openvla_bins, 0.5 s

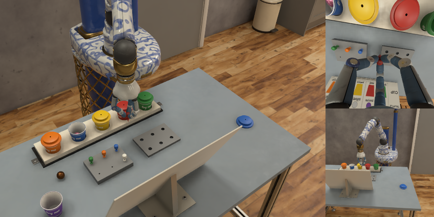R -124 18 1199, -3 76 65, 96 -15 22, 8, tips 0 -11 145, 10 5 145, -10 7 144. Base. Camera 949, 4 -75 -66

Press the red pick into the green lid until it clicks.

155 70 191 127 142 141 46 128 128 128 128 128 128 128 128 128 128 128 128
